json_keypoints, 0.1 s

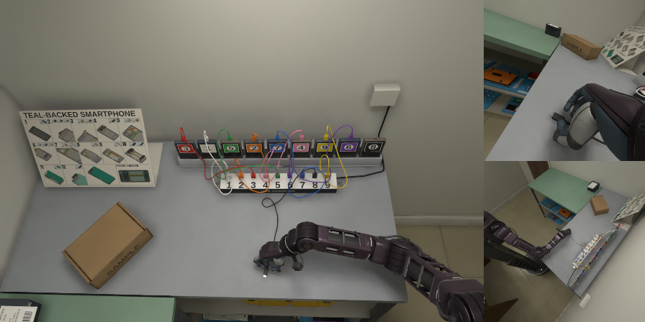R 473 -399 21, 13 35 -93, 94 -35 0, 9, tips 14 24 91, 15 55 92, 5 36 62, -8 34 55, -18 33 50. Base. Camera 478 -52 1240, 4 -52 -85, -99 7 -8
{"arm": {"points": [457.9, -440.7, 132.4, 459.6, -393.7, 21.1, 487.2, -403.9, 21.1], "thumb": [14.0, 23.9, 90.7], "index": [14.5, 55.5, 91.7], "middle": [5.4, 36.4, 62.2], "ring": [-8.2, 33.9, 55.4], "little": [-18.0, 33.1, 50.3]}, "base": [0.0, 0.0, 0.000]}

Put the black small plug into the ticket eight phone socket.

{"arm": {"points": [461.7, -442.2, 121.9, 463.9, -395.1, 10.6, 491.3, -405.5, 10.6], "thumb": [14.0, 23.8, 90.8], "index": [14.2, 55.1, 92.1], "middle": [5.4, 36.3, 61.8], "ring": [-8.2, 33.9, 55.5], "little": [-17.9, 33.1, 50.4]}, "base": [0.2, 0.1, 0.000]}
